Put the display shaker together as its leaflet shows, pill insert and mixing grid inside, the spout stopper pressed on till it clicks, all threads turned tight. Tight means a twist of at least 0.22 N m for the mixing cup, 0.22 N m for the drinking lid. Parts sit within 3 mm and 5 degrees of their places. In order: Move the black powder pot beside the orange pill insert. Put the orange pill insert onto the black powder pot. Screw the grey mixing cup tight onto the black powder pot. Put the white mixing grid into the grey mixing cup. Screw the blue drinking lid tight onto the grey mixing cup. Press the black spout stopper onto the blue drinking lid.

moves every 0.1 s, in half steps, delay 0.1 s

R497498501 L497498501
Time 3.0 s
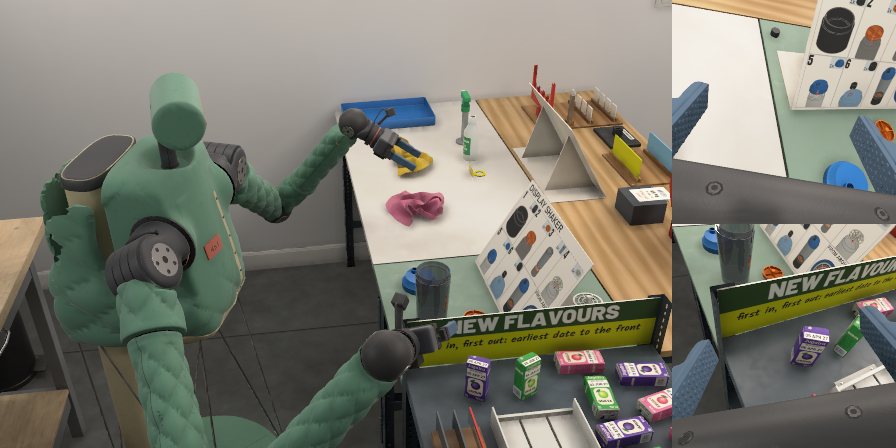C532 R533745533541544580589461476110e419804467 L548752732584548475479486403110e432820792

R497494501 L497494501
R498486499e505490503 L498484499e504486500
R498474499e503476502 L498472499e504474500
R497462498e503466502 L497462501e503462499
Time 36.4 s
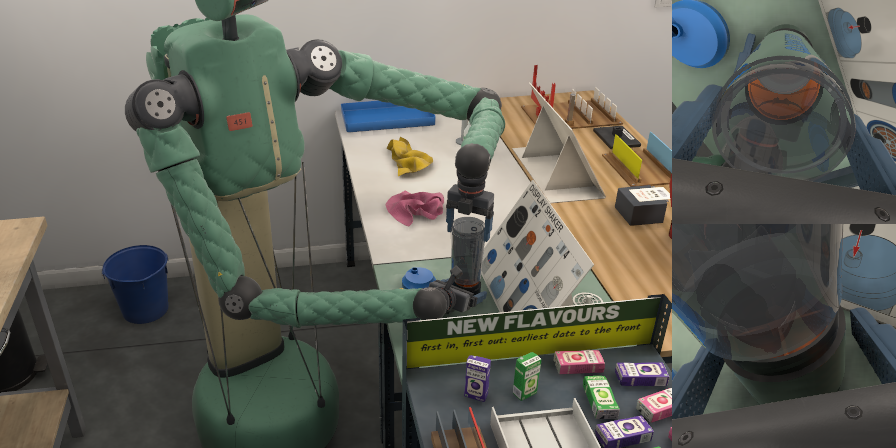C532 R577815659557534575579500439090e420800640 L575770658500600500586500449091e600729780

R497496501500500500493
hold
R498496499500500500493
hold
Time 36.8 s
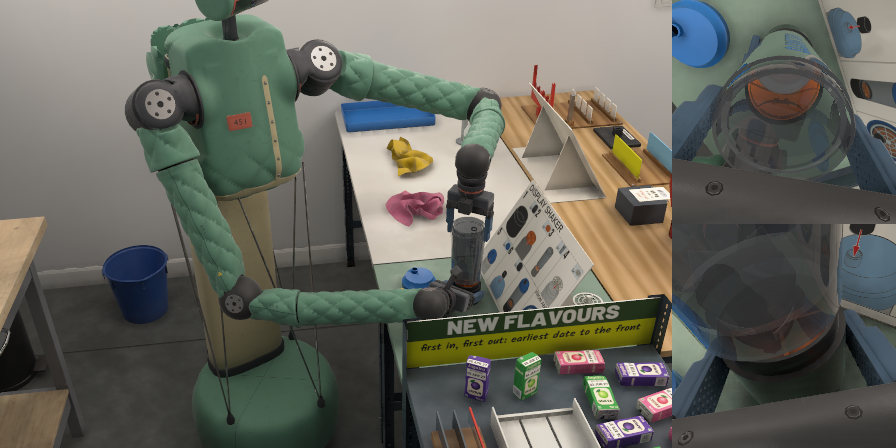C532 R577815659557534575579500439080e420800640 L575770658500600500586500449091e600729780

R497496501501500498493
hold
hold
R497498501498500499504
hold
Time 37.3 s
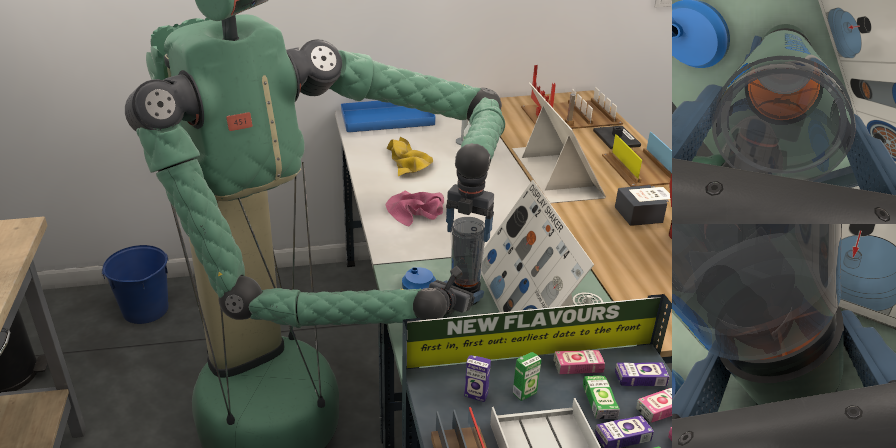C532 R577815659557534575579500439079e420800641 L575770658500600500586500449091e600729780

R497498501500500500500
hold
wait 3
L497502501
L499508502
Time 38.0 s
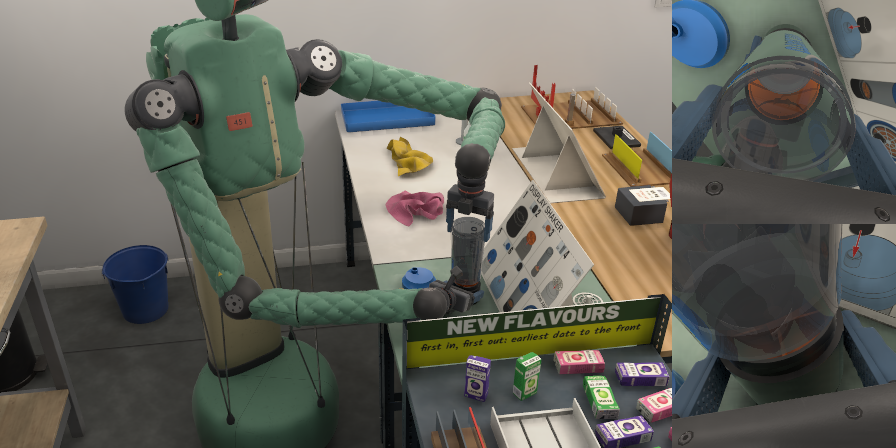C532 R577815659557534575580500439080e420800640 L575770658500600500586500449091e600729780

L497514501
L498516499
L498514499
L499514502
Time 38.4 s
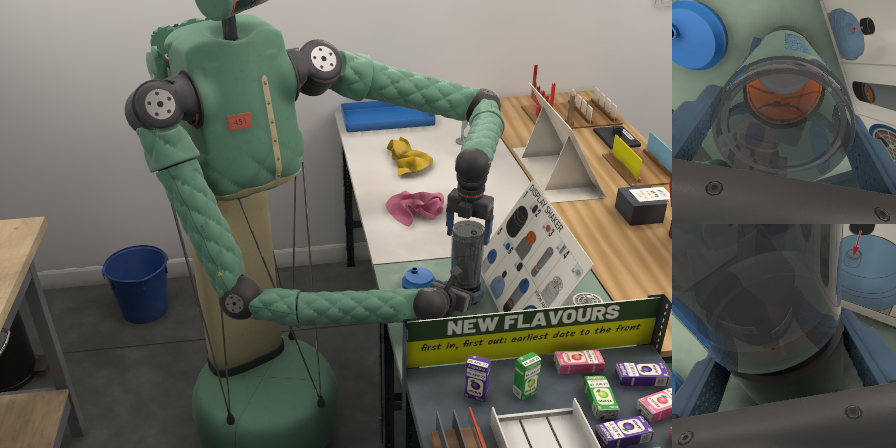C532 R577815659557534575579500439080e420800640 L575773658500600500586500449091e599730780

hold
L500514500500498500500
hold
hold
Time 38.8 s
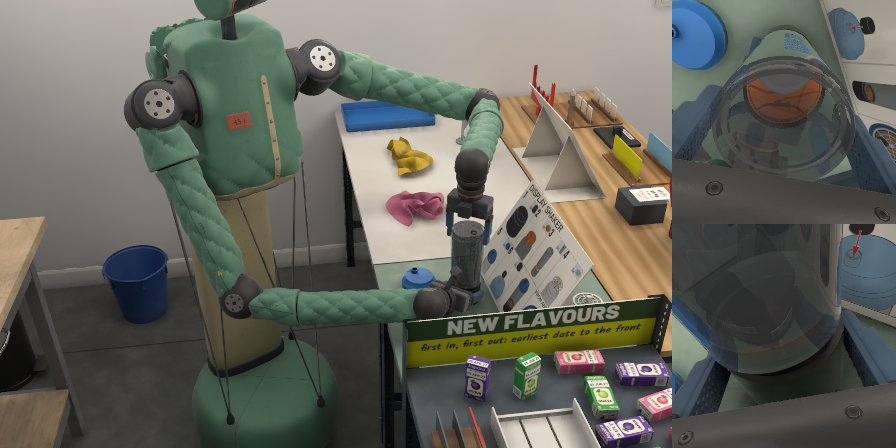C532 R577815659557534575579500439080e421800640 L575773658500600500586500449091e599730780

L499504502
L499492502
L497482501
L495476502
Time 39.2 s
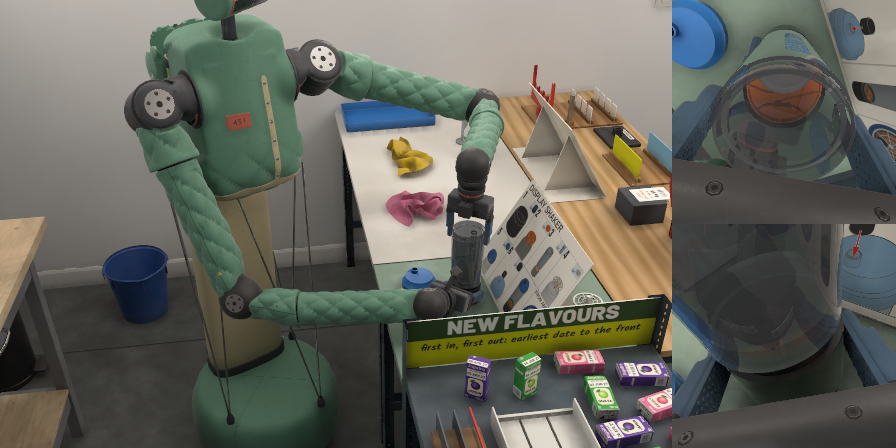C532 R577815659557534575580500439080e421800640 L575773658500600500586500449091e599730780

L495480502
hold
hold
hold
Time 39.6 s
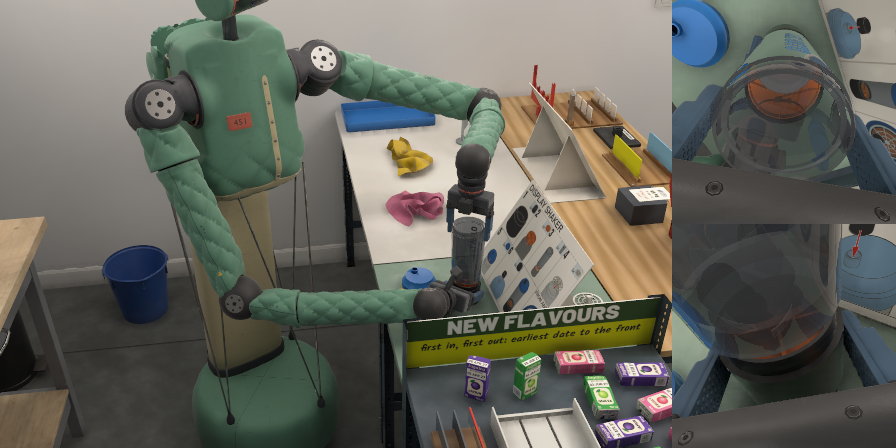C532 R577815659557534575579500439080e420800640 L575770658500600500586500449091e600730780

L497502501
L496510500
L496516500
L498516499e499504497
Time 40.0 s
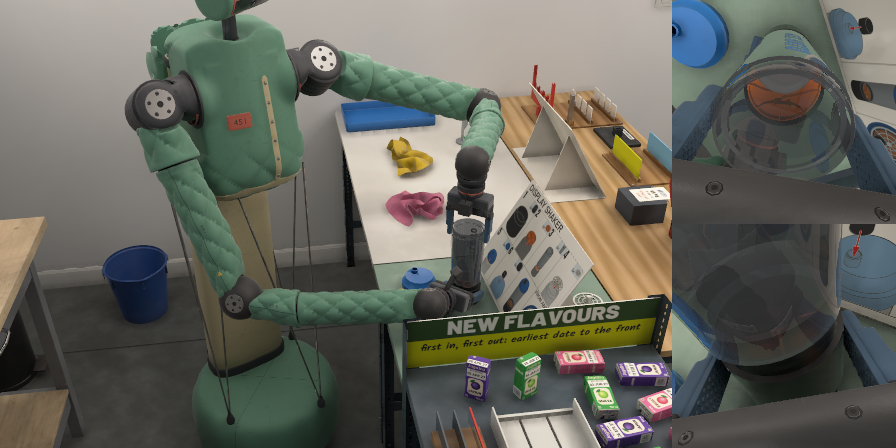C532 R577815659557534575580500439080e420800640 L575772658500600500586500449091e600730780

L498514499
L497514501
hold
L500514500
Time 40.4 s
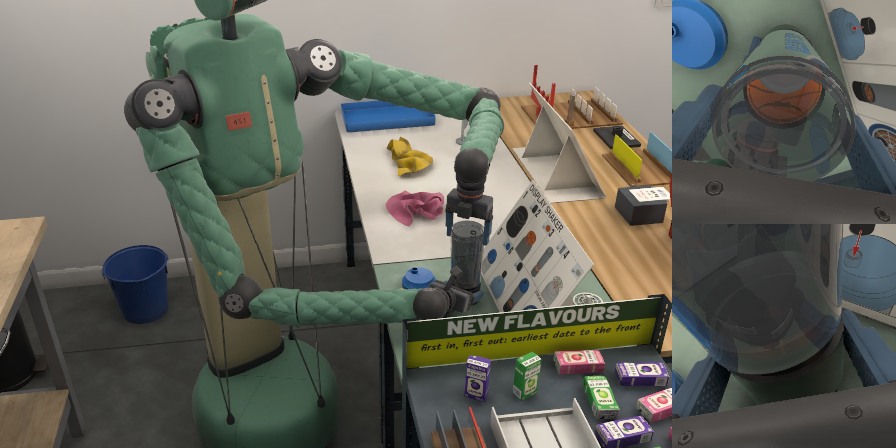C532 R577815659557534575579500439080e421800641 L574773658501600500586499449091e599730780

hold
hold
L500504500
L497492501
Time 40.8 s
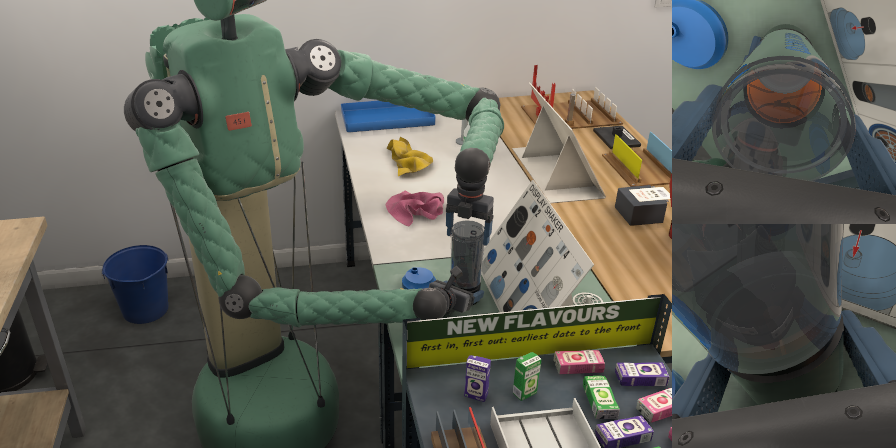C532 R577815659557534575579500439080e421800641 L575773658500600500586500449091e599730780

L497482501
L496476503
L495480504
hold
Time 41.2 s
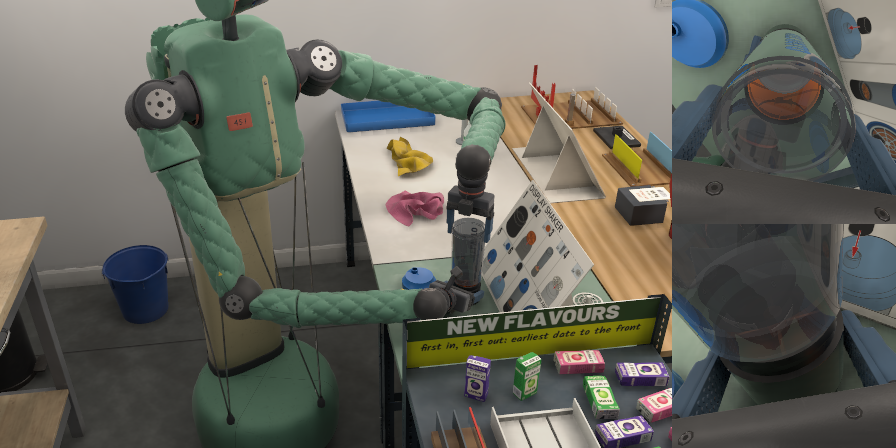C532 R577815659557534575580500439080e420800640 L575770658500600500586500449091e600729780

hold
hold
L497504498
L497510498
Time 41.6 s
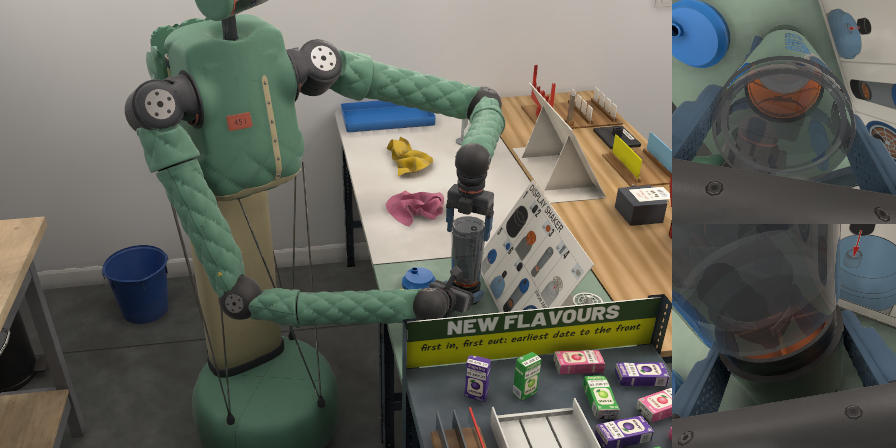C532 R577815659557534575579500439080e420800641 L575770658500600500586500449091e600729780

L497514498
L498516499
L497514501
L497512501
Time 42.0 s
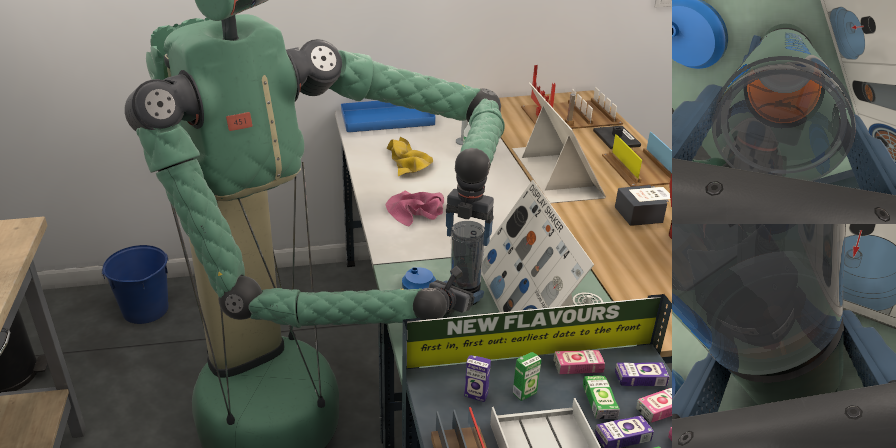C532 R577815659557534575580500439080e420800641 L574773657500600500586500449091e599730780

L499514502
hold
hold
hold
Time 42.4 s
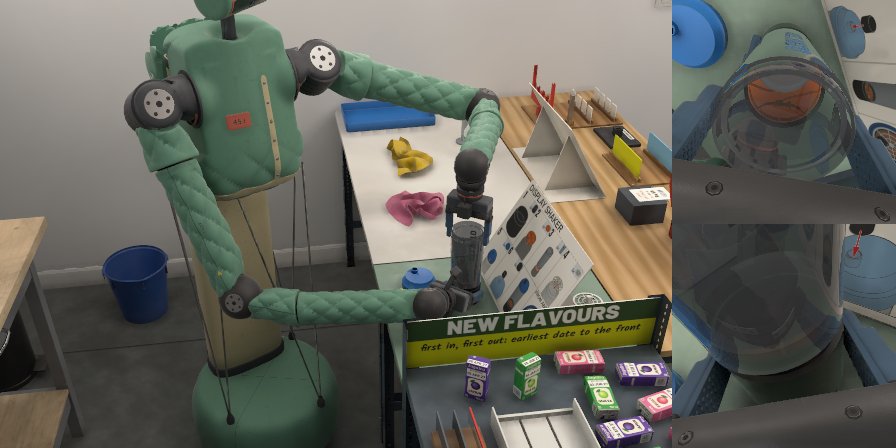C532 R577815659557534575579500439080e421800641 L574773657500600500586500449091e599730780

L499502502
L499490502
L498480503
L497474505
L495482504
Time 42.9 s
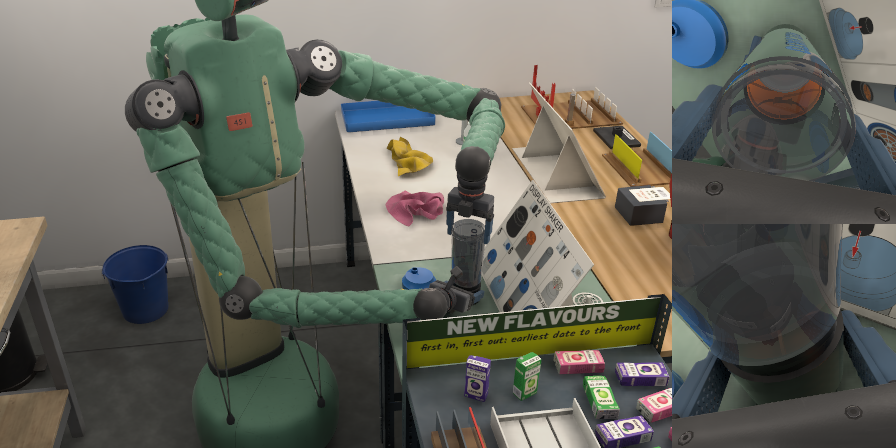C532 R577815659557534575580500439080e420800640 L575771658500600500586500449091e600730780

L495490502
hold
hold
L498502499
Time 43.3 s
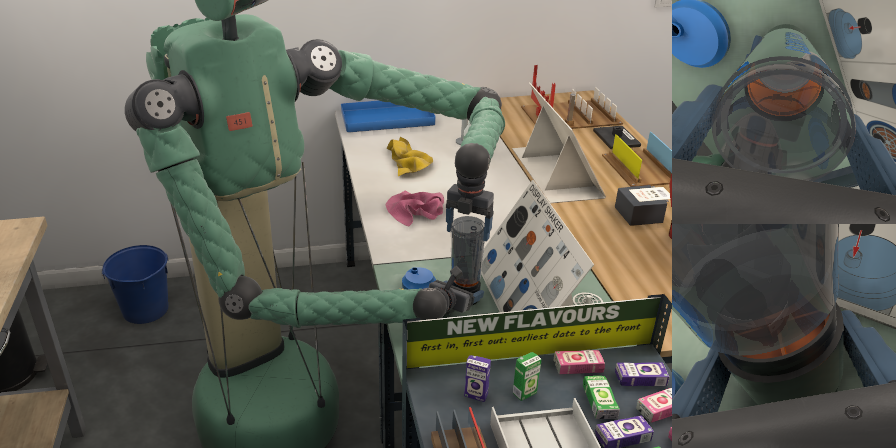C532 R577815659557534575579500439080e420800641 L574770658500600500586500449091e600729780

L499510497
L499516497
L498516499
L497514501
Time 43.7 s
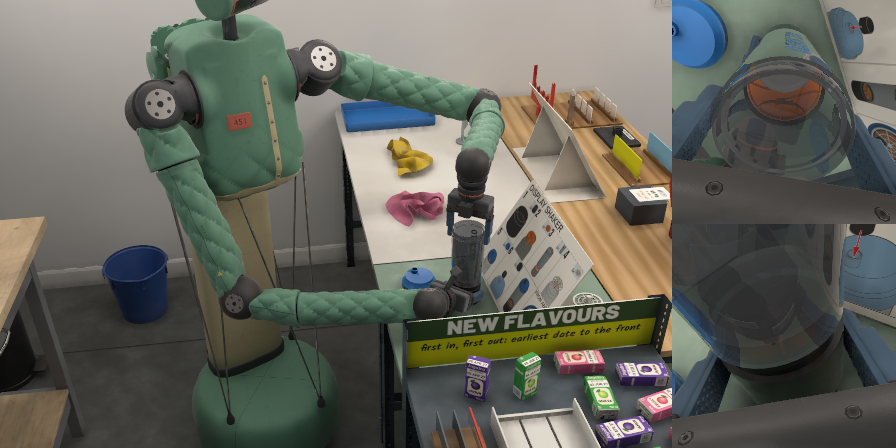C532 R577815659557534575580500439080e420800641 L575773657500600500586500449091e600730780

L497510501
hold
hold
L496500500500526500500
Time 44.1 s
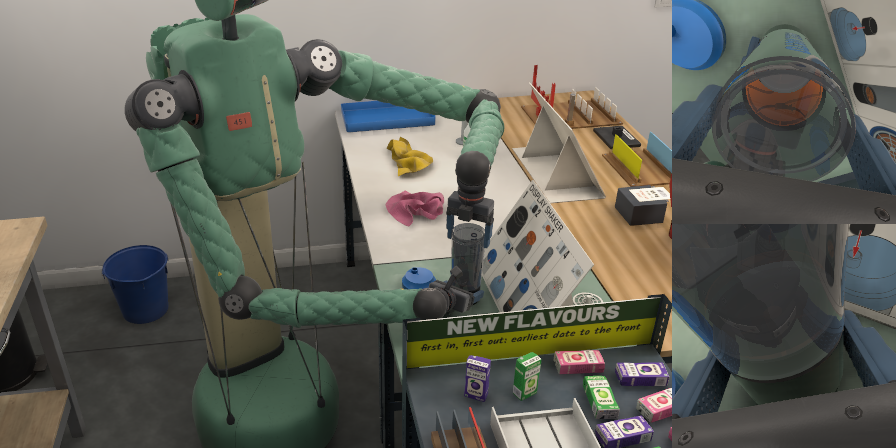C532 R577815659557534575580500439080e420800641 L575775657500600500586500449091e599731780

R497498501500498500500 L496500500500554500500
R497498501500494500500 L497500501500578500500
R497498501500490500500 L497500501498594499500
R497498501500490500500 L497500501498600499500
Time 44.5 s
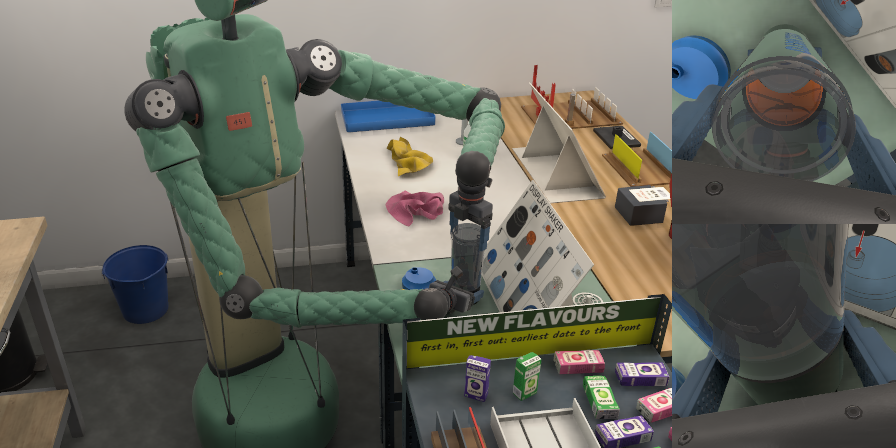C532 R576815659555534576581500441080e421800640 L575775657500600500556501417091e600730780

R497496501500490500500 L496500500498604499500
R497496501500490500500 L497500498498606499500e506486494
R497496501500490500500 L497500498498606499500
R497496501500490500500 L496500500498604499500
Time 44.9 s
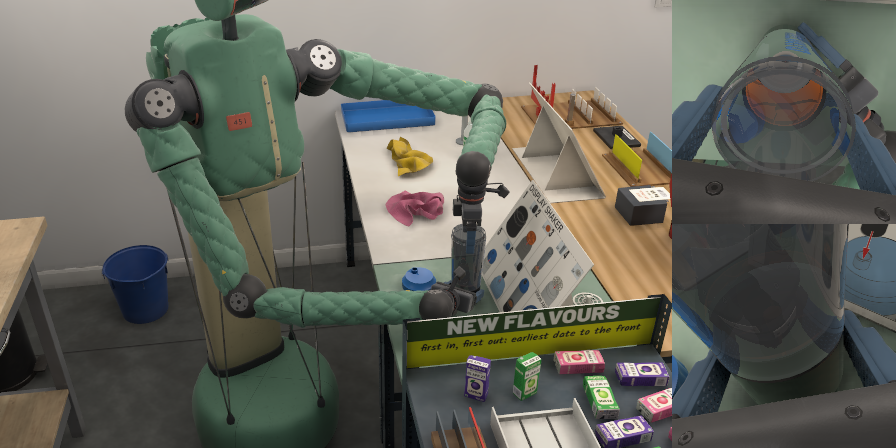C532 R576815660549534580585500447080e424798638 L575775657500600501483501401091e601726780

R499496502500488500500 L496498500498604499500
R499496502500488500500 L496498500498604499500
R497496501500490500500 L496500500499604502500
R497496501500490500500 L496500500499602502500
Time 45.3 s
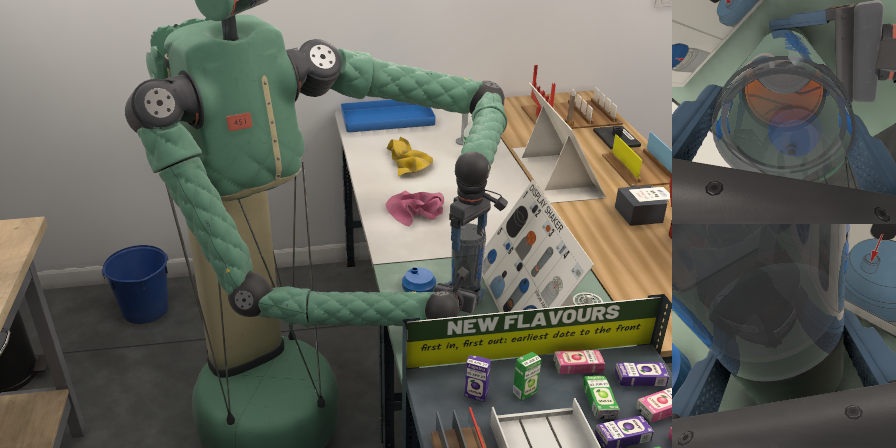C532 R576815660543534584589500455080e427795637 L575775657501600500419501441091e602724780

R497496501500490500500 L496498500499604502500
R497496501500490500500 L496498500499604502500
R497496501500490500500 L496498500500602500500e504488493
R497496501500490500500 L496498500500602500500
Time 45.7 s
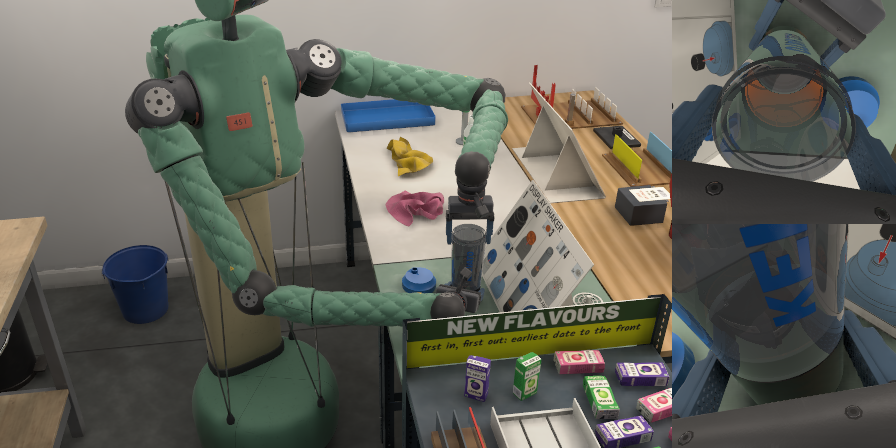C532 R576815660536534587592500461080e431793635 L575775657501600500401501515091e602722780

R497496501500490500500 L496498500500602500500
R497496501500490500500 L496498503502602501500
R497496501500490500500 L497498501502602501500
R497496501500490500500 L497498501502602501500
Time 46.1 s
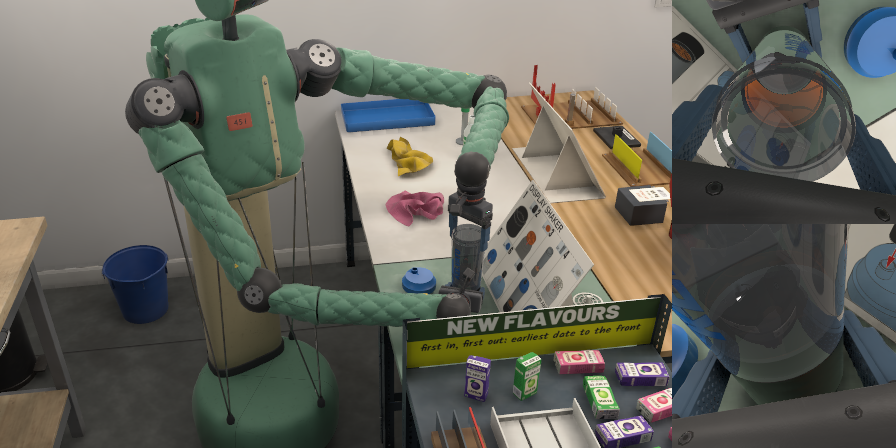C532 R576815660530534589595500468080e434790635 L575775657501600500440501580091e603719780

R497496501500490500500 L495498502500600500500
R497496501500490500500 L495498502500602500500
R497496501500490500500 L497498501500604500500
R497496501500490500500 L497498501502604501500
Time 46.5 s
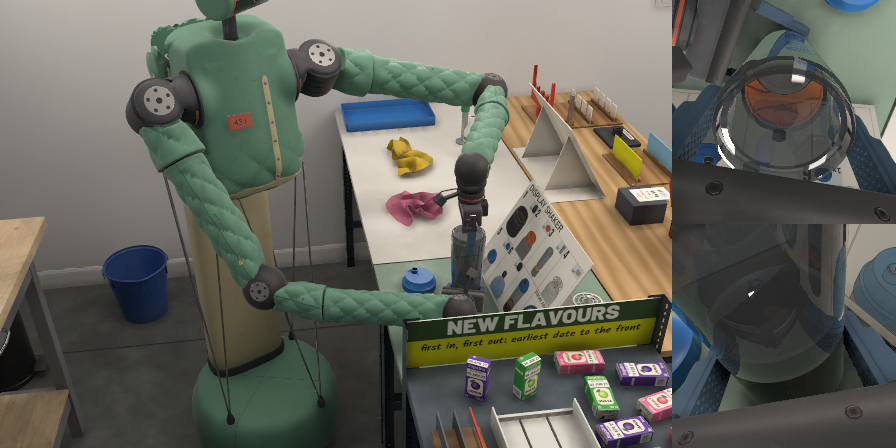C532 R576815660523534591597500476080e438787634 L575775657501600500512500599091e603718780

R497496501500490500500 L497498501500604500500e503492495
R497496501500490500500 L495498502500602500500
R497496501500490500500 L496498500500602500500
R497496501500492500500 L496498500500602500500
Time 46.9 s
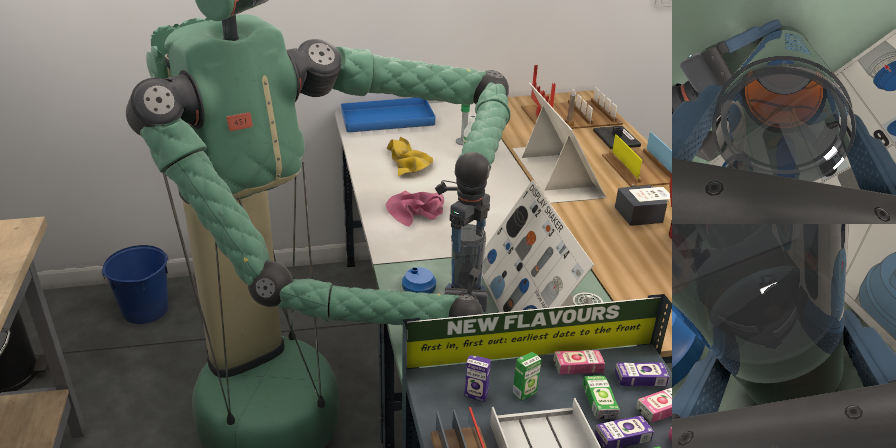C532 R576815660516534593599499483080e442784633 L575776657501600500578500562091e604715779

R497496501499492502500 L497498501500600500500
R497498501499492502500 L495498502500586500500
L495498502500566500500
L496498500500540500500
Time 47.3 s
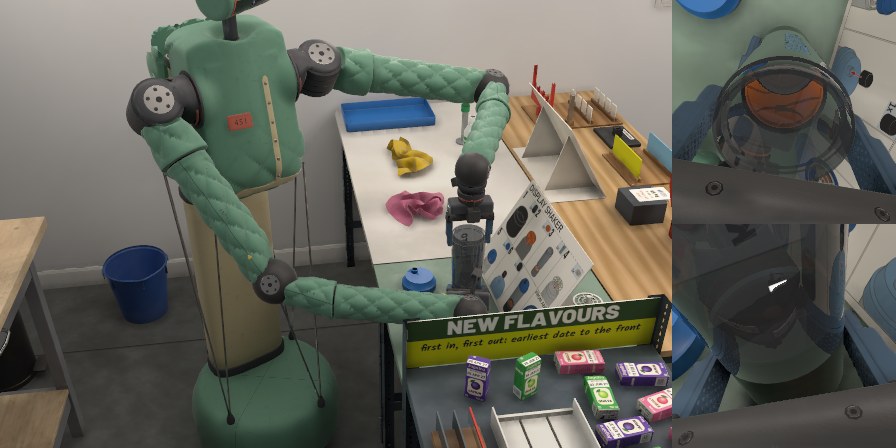C532 R576815660512534593599499488080e445782633 L575776657501600500600499500091e604714779

L496498500
hold
hold
L495498502500504500519
hold
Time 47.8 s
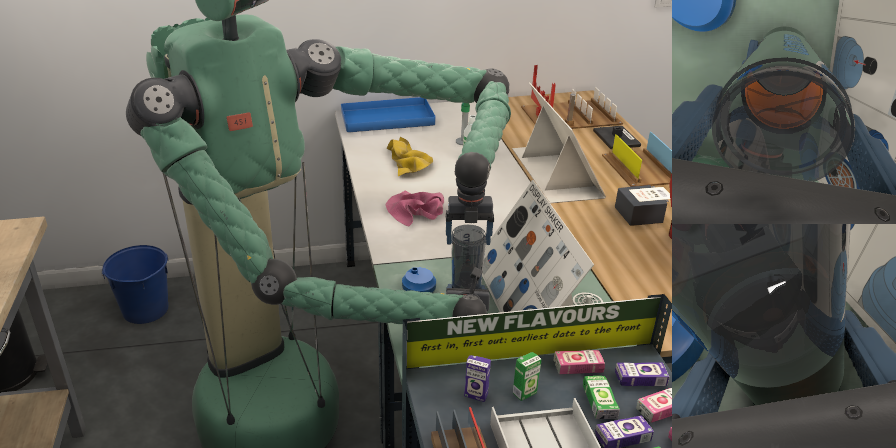C532 R576815660513535593599499487079e444782633 L575776657501600500600499491091e604714779

hold
R497496501
hold
hold
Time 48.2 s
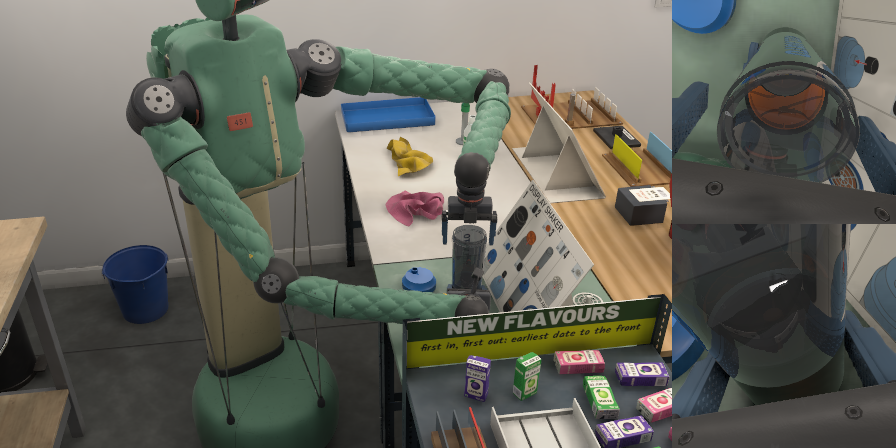C532 R576815660510534593599500489079e446781633 L575776657500600500599500489110e604714779

L497482501
L497466501
L497442501500498500500
L501422503500490500500e505478496
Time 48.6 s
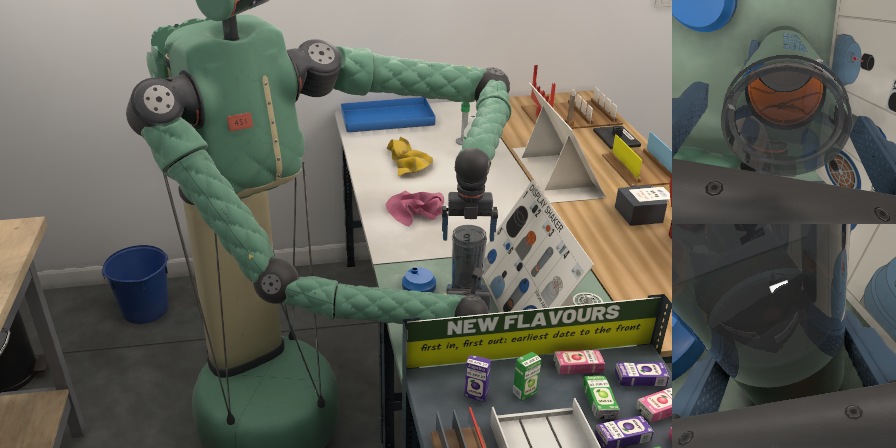C532 R576815660511534593599500489079e445781633 L575771657500600500599499489110e604713780

L517414507497466496500e504470505
L533416514497442494488
L547426522501430489500
L556434527509428489477
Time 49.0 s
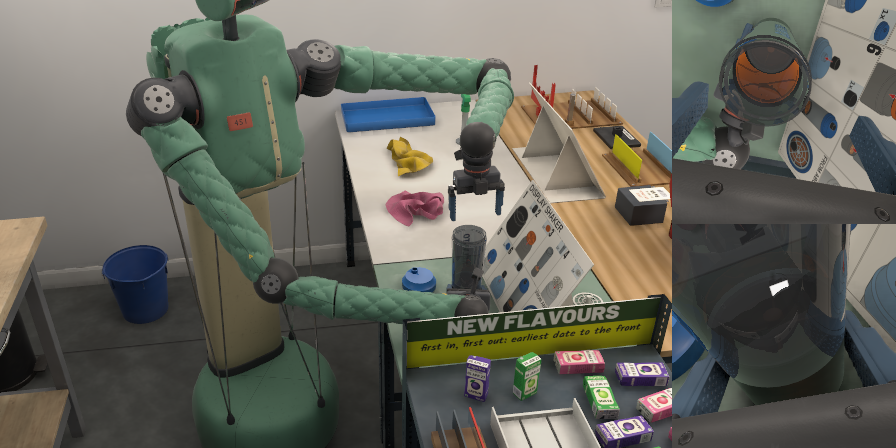C532 R576815660511534593599500489079e445781633 L580754659504600499598496520102e605707782

L562440528514428487500
L566444530518430485488
L568446531521432482500
L567450528523434483489
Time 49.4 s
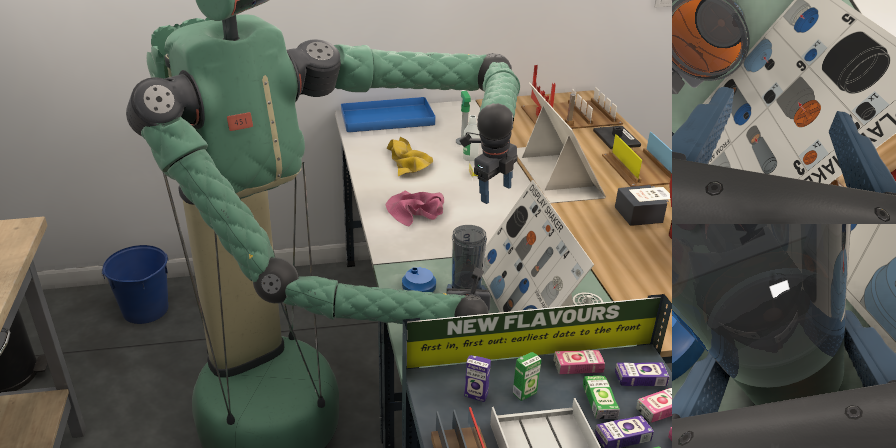C532 R576815660511534593599500489079e445781633 L595742665511598514573482566075e606703782

L553464520519448486500e508482470
L538478514514464487500e507460474
L533482511511470488500e507448479
L531484510510472490500e506446481
